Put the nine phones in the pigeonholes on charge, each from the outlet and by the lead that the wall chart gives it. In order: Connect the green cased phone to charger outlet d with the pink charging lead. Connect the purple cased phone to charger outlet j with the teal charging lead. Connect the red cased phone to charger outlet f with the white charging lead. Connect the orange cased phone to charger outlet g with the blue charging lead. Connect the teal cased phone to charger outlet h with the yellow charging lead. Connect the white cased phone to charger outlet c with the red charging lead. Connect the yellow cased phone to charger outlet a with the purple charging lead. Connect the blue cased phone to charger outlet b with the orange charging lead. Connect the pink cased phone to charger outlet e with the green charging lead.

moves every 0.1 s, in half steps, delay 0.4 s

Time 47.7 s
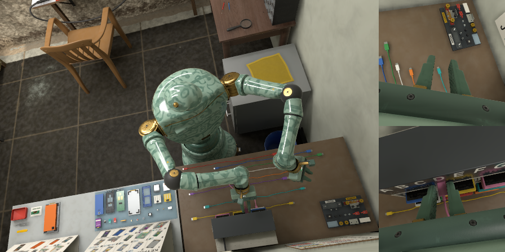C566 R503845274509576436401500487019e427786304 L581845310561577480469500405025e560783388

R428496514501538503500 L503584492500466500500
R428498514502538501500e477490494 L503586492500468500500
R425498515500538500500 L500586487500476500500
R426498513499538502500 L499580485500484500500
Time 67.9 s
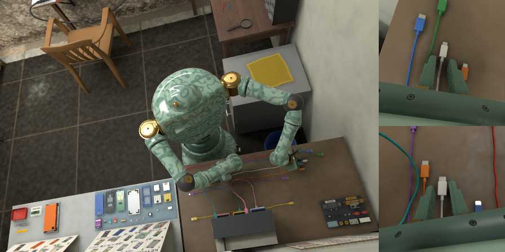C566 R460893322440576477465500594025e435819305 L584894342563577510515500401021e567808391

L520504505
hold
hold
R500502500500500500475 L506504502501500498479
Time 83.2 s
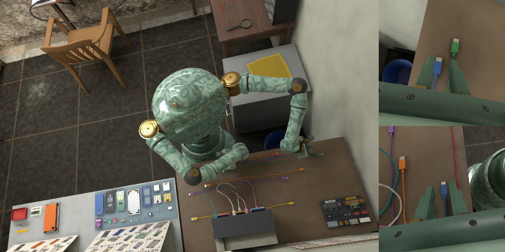C566 R467885338438577485476500597025e444817312 L598886356564577508513500401025e574802410

R494524498500516500500 L495528503
R496528501500510500500 L497526503
R497528501500504500500e496528501 L497522501
R499518502 L499512502
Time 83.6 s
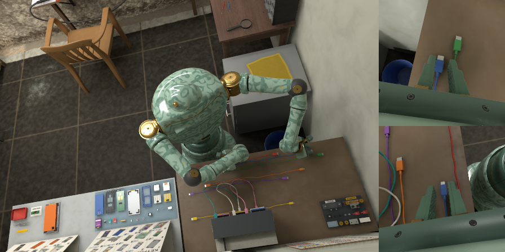C566 R467888338437577489484500599022e442819311 L597890357564576508513500401022e574804408

R500506500 L500504500
hold
hold
R500502500500500500478 L500504500499500502478
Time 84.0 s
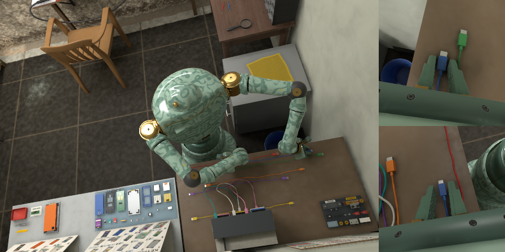C566 R466893338436576493489500599022e442824311 L597894357565576508513500401022e573807407

hold
R501502503503498499500
L501504498
hold
R500502500500500500500
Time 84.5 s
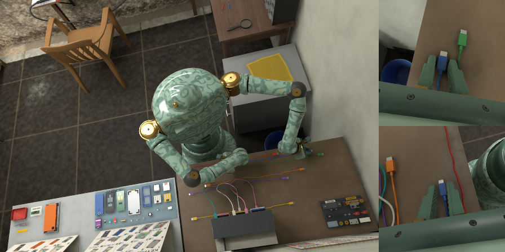C566 R466893338436576492489501599011e442824311 L597894357564576509513500401014e573807407

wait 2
R500484500 L501488498
R503464499500498500500 L499470497
R507444492500488500500 L496446492500508500500
R511436485500476500500 L491434482501518498500
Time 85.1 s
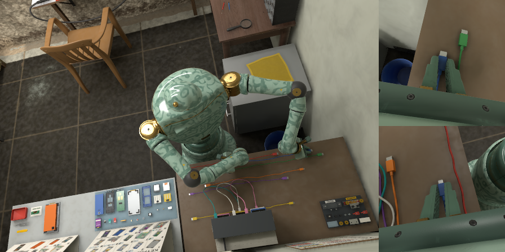C566 R466893338436576492489500599011e442824311 L597894357564576509513500401014e573807407

R518436479500470500500 L488432473500526500500
R522438474500464500500 L484436465500532500500
R518442470500462500500 L479442461500534500500
R513444468500462500500 L473446461501536498500
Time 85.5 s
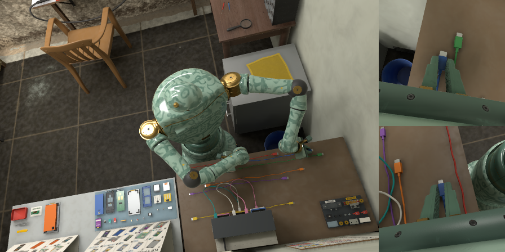C566 R467885336437577489482500598011e443815310 L597886355564576505508500400014e574801410

R508444465500462500500e492440504 L462454462501536498500
R505444460500462500500e484442499 L454462461500536500500
R503446459500464500500e478444497 L448470461500534500500
R501448458500464500500 L444474460500534500500
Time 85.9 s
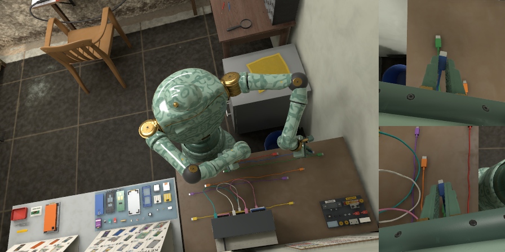C566 R472872330442577472457500590011e445800313 L593873348564576490485500401014e574795414

R499446460500462500500 L441472461500534500500
R499446460500462500500 L441472461500534500500
R501446460498462499500 L439472460500536500500
R501446458498462499500 L441474461500536500500
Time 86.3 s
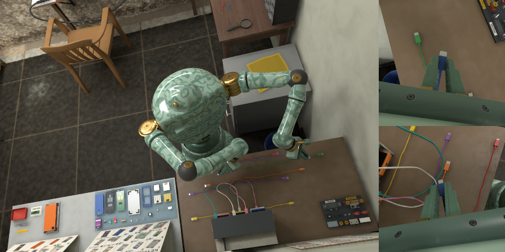C566 R473860322452577458433500575011e440788312 L583866339559576474459501409014e573791414

R502450456500462500500 L441472461499536502500
R500456456500464500500 L441472461499536502500
R500468449498464499500 L441472461500534500500
R500482443498462499500e441494474 L441474463500534500500
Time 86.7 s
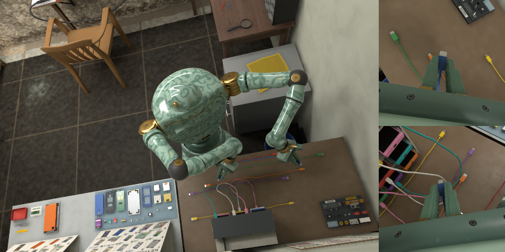C566 R473848313466577445415500552011e432776311 L570860330551576460437501423014e571788411

R500494439500462500500 L439474460500536500500
R501502435500464500500 L439472460500536500500
R501506435498462499500 L441472461500534500500
R500512437498464499500 L443472464500534500500
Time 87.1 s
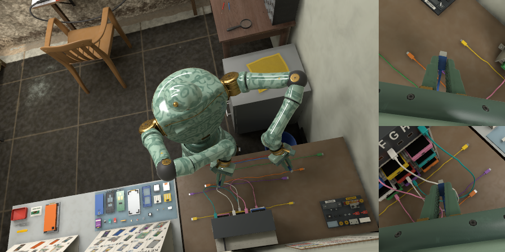C566 R473840302483576438404500527011e420771308 L558854322538576448419501442014e570785408

R498540449501472498500 L444474466500534500500
R501568466501482498500 L448476467500530500500
R501578484500490500500 L460482474499524502500
R500574494 L474486483499516502500
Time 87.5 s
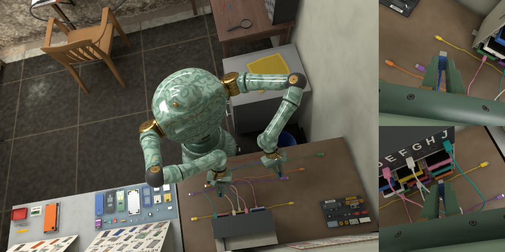C566 R474841288501576435400500498011e407774302 L545848313523577440406501465014e568783404

R498570499 L487492494498508499500
R498568499
R498568499 L499500502500500500500
R498566499e511548491
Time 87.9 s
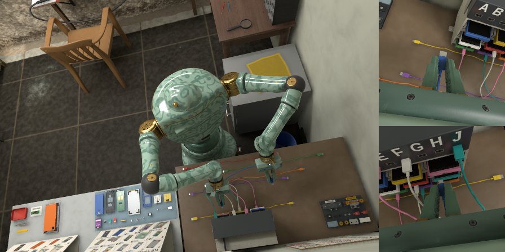C566 R474855281508577436401500486011e407784297 L535844306510577437401500485014e566782400

R498566499e510552491
R498564499
R499556497
R498544499
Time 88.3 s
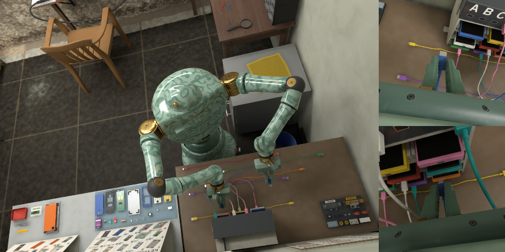C566 R474870281508577436401500487011e410793295 L534843306509576436401500487014e566782400

R497524501
hold
hold
hold
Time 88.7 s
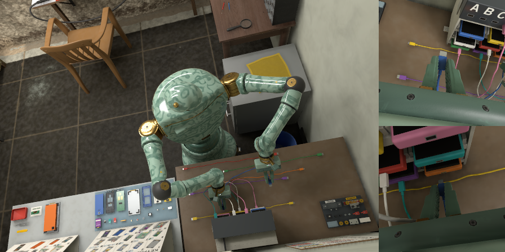C566 R474883280508577436401500487011e412802294 L534843306509576436401500487014e566782400

hold
R496498492
R493498483
R494498481
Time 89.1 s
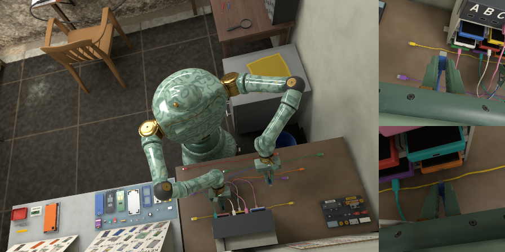C566 R473885280509577436401500486011e412803294 L534843306509576436401500487014e566782400

R497498484
R501498485
R503500486
R501500485
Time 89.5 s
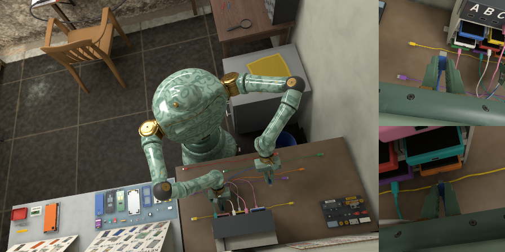C566 R473885278509577436401500486011e410803294 L534843306509576436401500487014e566782400

R502498482
R501498477
R504498476
R503498478
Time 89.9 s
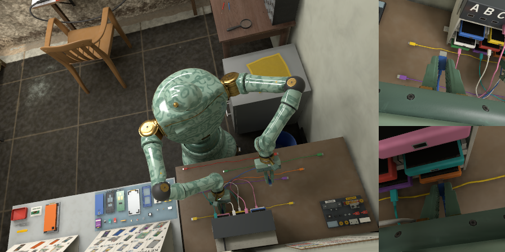C566 R473885275509577436401500486011e410803294 L534843306509576436401500487014e566782400

hold
hold
hold
R502498488
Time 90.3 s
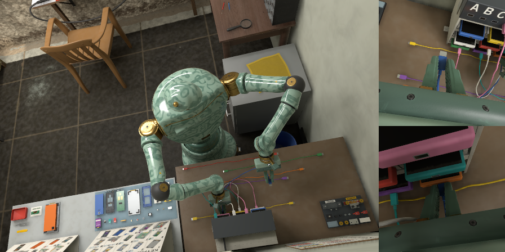C566 R473885273508578438401500486011e409803293 L534843306509576436401500486014e566782400

R501498496494500498510
R501500498494500498508
R501498498496500499500
hold
R499496504
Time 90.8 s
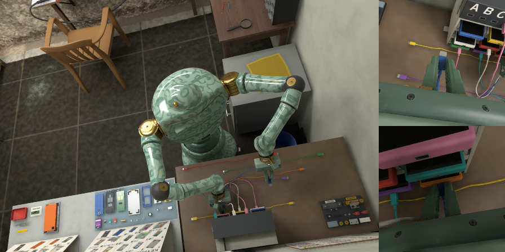C566 R473885273508578438401500486011e409803293 L534843306509576436401500487014e566782400

R498488512
R498472518
R497446520
R498426518
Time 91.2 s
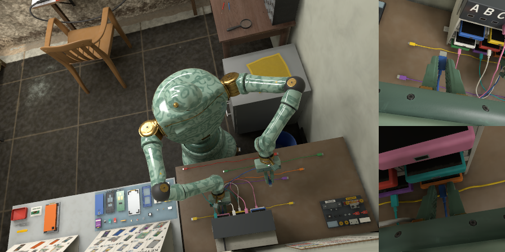C566 R473885273509576436401500487019e409803293 L534843306509576436401500487014e566782400

R498410512
R499404504
R500400500
R500400500 L496498499
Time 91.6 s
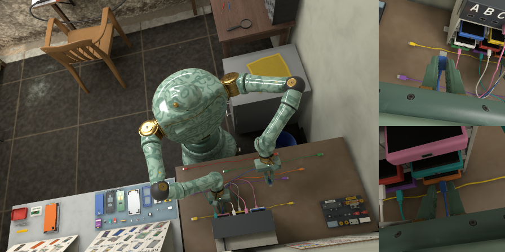C566 R473877276509576436401500486019e408795294 L534843306509576436401500487014e566782400

R500402500 L481498494
R493410502 L461498485
R460446512506508500500e459474507 L435498474e465482446
R425484521510516501506 L411496464
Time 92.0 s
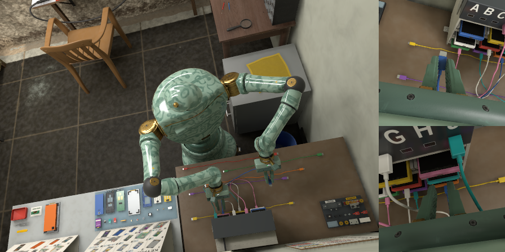C566 R473856277509576436401500486019e403782297 L534843306509576436401500487014e566782400

R408504524512518502500 L398496457
R405508525513518500500 L396496456500502500500
R406508527513520500500 L396494456
R406508527513520500500 L396494458
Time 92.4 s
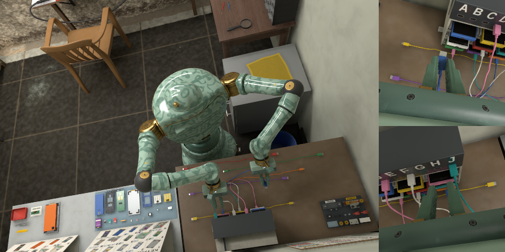C566 R467841279506578438400500490019e394775299 L524843301509577436401501486014e559779389

R411506527513518500500 L396496456499500502500
R420506524513516500500 L401500456
R439504517508514501500 L421510458
R460504512506510502500 L444522460
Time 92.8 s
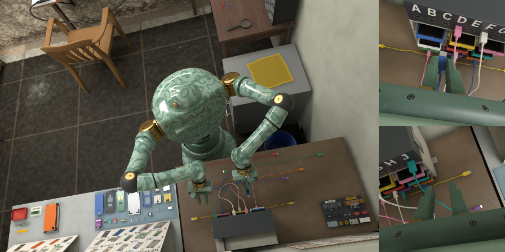C566 R447842285499583445400501503025e378775300 L501842291509577437401501487014e543777373

R480502508 L467530466
R492500504502502501500 L484532471
L497520484
hold
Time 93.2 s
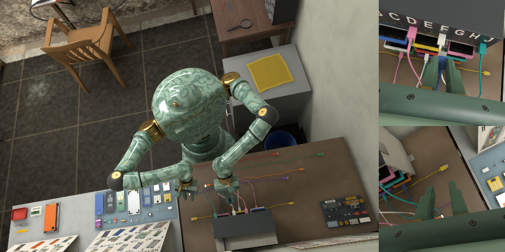C566 R432843289494587452401501514025e366777303 L482844282509577437401500486014e528780361

R502498501
hold
hold
L506496496
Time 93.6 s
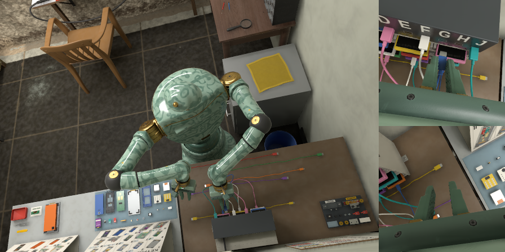C566 R430844289493588453401500516025e365778303 L479849277509577436401500487014e525784358

L510494489
L510496484
L505498485
L502500488
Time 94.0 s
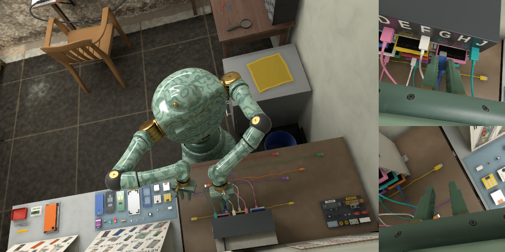C566 R430844289492588453401500516025e365777303 L479849277508577436401500487014e525784358

L500500487
L501500484
L503500480
L503500478
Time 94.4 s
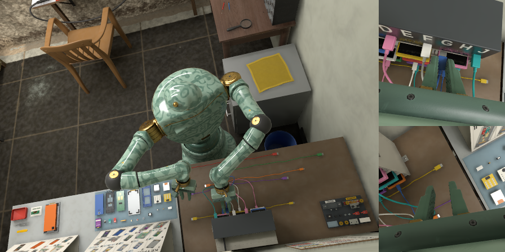C566 R430844289492588453401500516025e365777303 L481849273509577436401500487014e524785358

L504500476
L505500480
hold
hold
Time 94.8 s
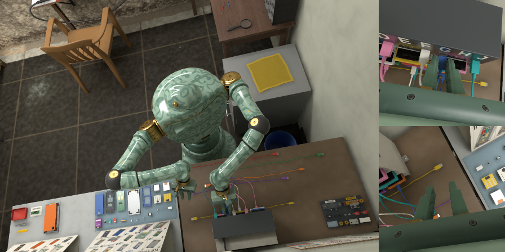C566 R430843290493588453401500516025e365777303 L481849271508577437401500487014e523787357

L503500491
L501500498496500501510
L501500498498500499505
R501498498 L499498502
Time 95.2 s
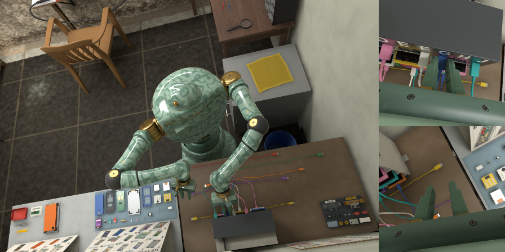C566 R430843290493588453401500516025e365777303 L481849270508578438401500487014e522787356

R499492489498506499500 L498480512
R502490475496514501500 L502466520498498499500
R503500461493522502500 L524464523500490500500
R503514454490530503500 L549468525500480500500
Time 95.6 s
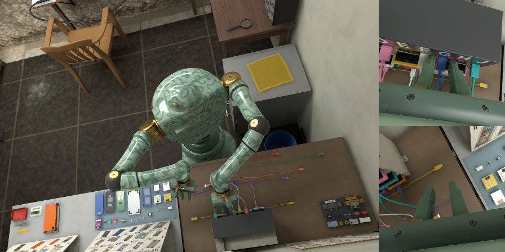C566 R430844289492588453401500516025e365777303 L481849269508577437401500487019e523787356

R503540459490534505500 L570482524499470502500
R503564467490536505500 L584492520500464500500
R501578473490536505500 L591498518500464500500
R500582475490536505500 L589498518500464500500
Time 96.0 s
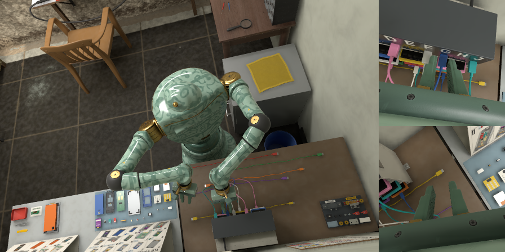C566 R431843282486586451404500528025e370777302 L485842273512577437402500482019e526780360

R502584475490536505500 L590498520500462500500
R502584475492534506500 L590498520501462498500
R503586473494528506500 L588498519501462498500
R500588475494522504500 L589498518500462500500
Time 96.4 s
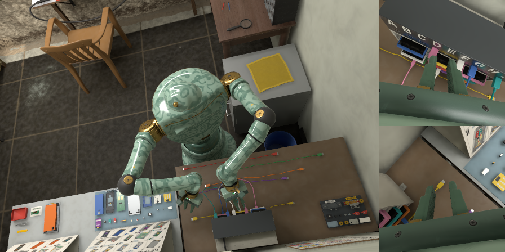C566 R431857275469582451415500553025e384784296 L503841278527577442409500458019e532777364

R501572479 L588498519500462500500
R503548486498502499500 L588498519500462500500
R500524494 L588496521500464500500
L588498521500464500500
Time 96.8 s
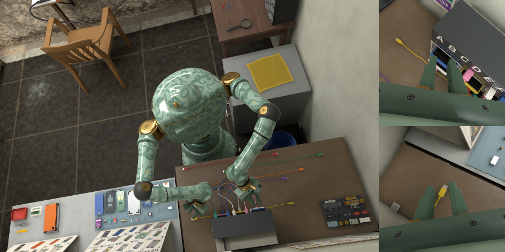C566 R432876269454577456430499572025e396797292 L522841282542577452425500434019e536776367

L588498519501462498500
L587498519501462498500
L587504519500462500500
L584518520500464500506
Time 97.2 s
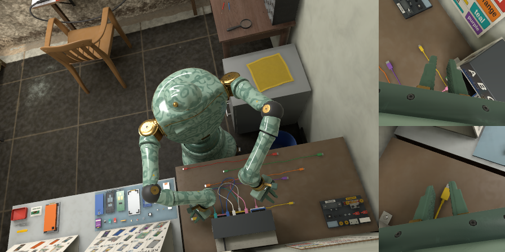C566 R432885266453576456432500574025e398802292 L541841286553577465446500416019e539777369

L563550515501474498500
L535582510501486498500
L514600503500494500500
L502606501e508568484
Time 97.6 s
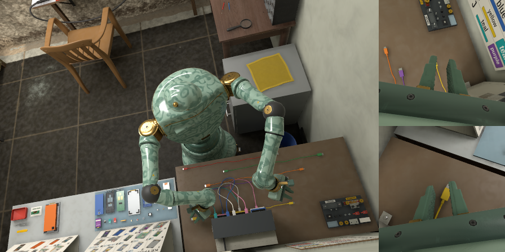C566 R432885266453577456432500573025e398802292 L561842290561577482472500404019e540780368

L497606501
L496602501
R499498502 L492590493
L484574484
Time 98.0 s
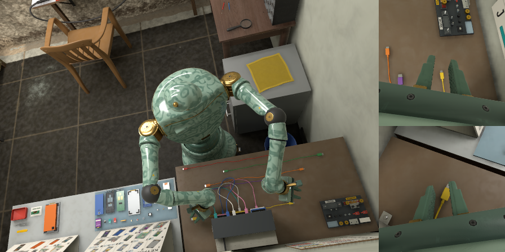C566 R432885266453577456432500573025e398802292 L568860292563577489482501402025e542793365

L479548476
L477524473
L485508482
hold
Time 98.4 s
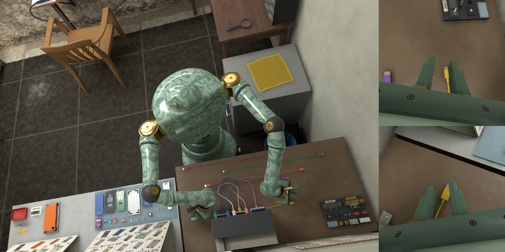C566 R432885266453577456432500573025e398802292 L567881291563577489482501402025e539807360

hold
L499498502
R499500502500500500509
R499508502500496500500 L497500501500504500500
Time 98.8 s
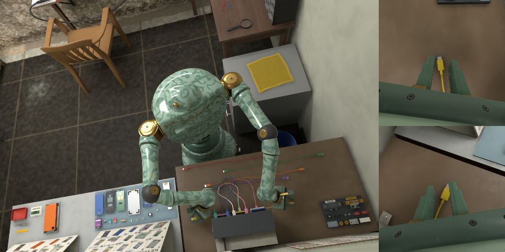C566 R432885266453577456432500573025e398802292 L563886286563577489482501402025e534812358

R501516504502492501500 L494500500500510500500
R501522504502492501500 L492498497498514499500
R499526504500494500500 L492498497498514499500
R497526503 L492498499500514500500
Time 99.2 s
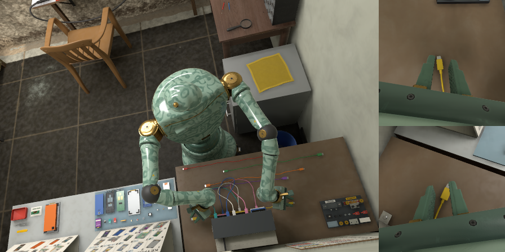C566 R432886266453577456432500573034e398803292 L563886286563577488481501402025e534812358

R499524502e498522499 L492498499500516500500
R500514500 L492498499500516500500
R499504502500500500466 L492498499500514500500
L492500499500514500500
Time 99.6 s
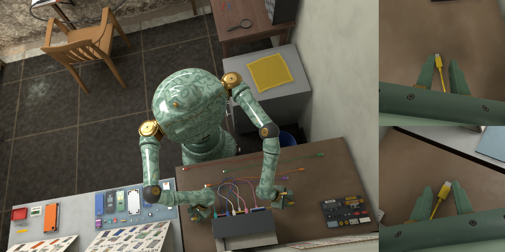C566 R432891267455577454428500570034e399806292 L561886286562577482472500404025e537809359

L491500497500516500500
L492498497500514500500
L494498498498512499500
hold
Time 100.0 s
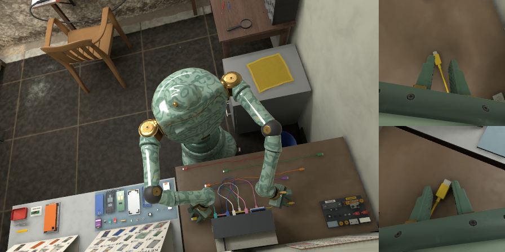C566 R432893267455576454428500570034e398808292 L560886286559577475461500408025e540808361

L497498501500502500500
hold
hold
hold
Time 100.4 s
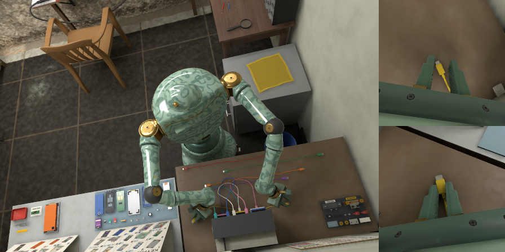C566 R432893267455576454428500570014e399808292 L558886285557576469452500412025e542806362

hold
L494510500500502500505
L488520498500504500500
L488526498500506500500
L490528499
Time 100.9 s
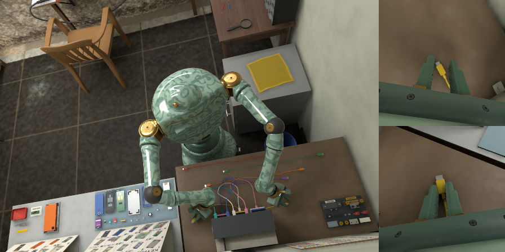C566 R432893267455576454428500569014e399808292 L558886285557576469452500412025e542806362

L493526502
L497522501
L500514500
hold
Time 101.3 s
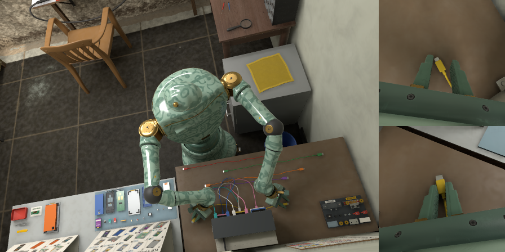C566 R432893267455576454428500569014e399808292 L556891285555576467449500414030e541810362

hold
L500504500502500501470
hold
hold
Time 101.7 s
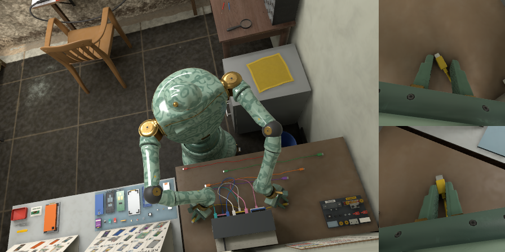C566 R432893267455577454428500569014e399808292 L556894285556576467449500414030e540812361

hold
L502506501
hold
R498504499
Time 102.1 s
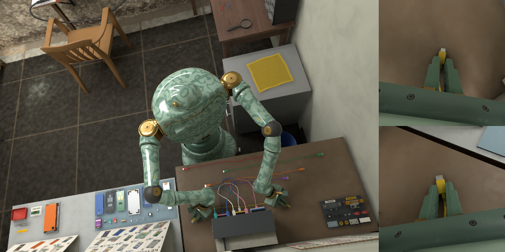C566 R432893267455577454428500569014e399808292 L556894285556576467449500414000e540812361

hold
hold
L502506501499500502525
hold
L502506501502500501500
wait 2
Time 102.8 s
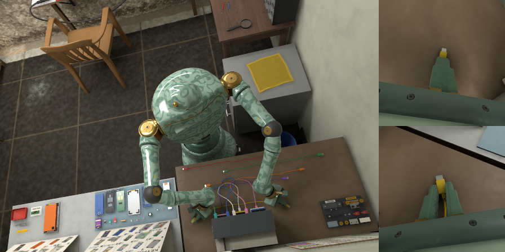C566 R432893267455577454428500570014e399808292 L556894285556576467449500414001e540812361

hold
L502496501
L502480501
L502464501
